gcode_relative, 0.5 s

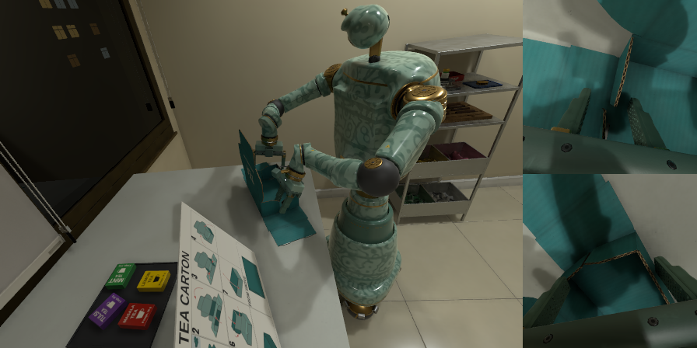R 464 -82 69, 15 1 -99, -94 31 -14, 110. L 489 131 36, 49 3 -87, 4 -100 -1, 48. Base. Camera 673 800 631, -16 -82 -54, -95 27 -13

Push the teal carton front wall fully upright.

T1 G91 G1 X0.0 Y0.0 Z0.0 A0.0 B0.0 C0.0 S109.9
T2 G91 G1 X5.5 Y-0.3 Z-0.4 A0.0 B-0.1 C-0.8 S33.8
